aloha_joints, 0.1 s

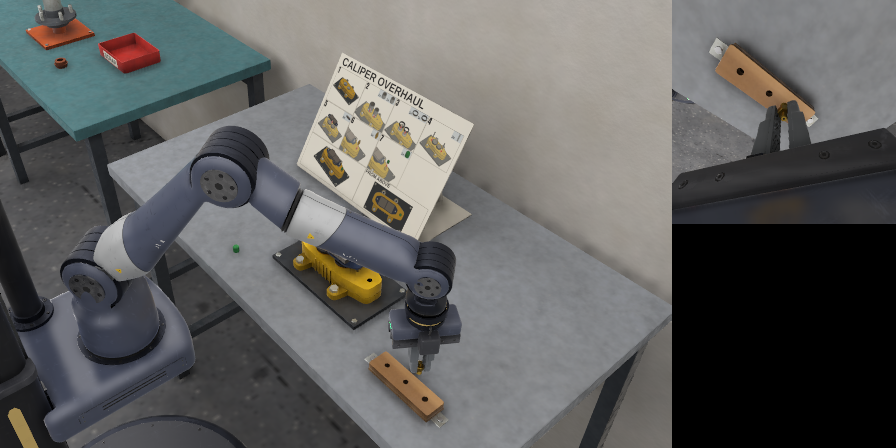R joints 52 50 59 1 70 70, 408 -449 80, 1 0 -100, 84 -54 1, 12. Torso joints 495. Base. Camera -194 -954 1043, 49 59 -64, 77 -63 0
[0.915, 0.879, 1.037, 0.010, 1.222, 1.223, 0.11, 0.495, 0.000, 0.000, 0.000]

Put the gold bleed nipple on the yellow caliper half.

[0.876, 0.841, 1.089, 0.010, 1.213, 0.808, 0.00, 0.495, 0.000, 0.000, 0.000]
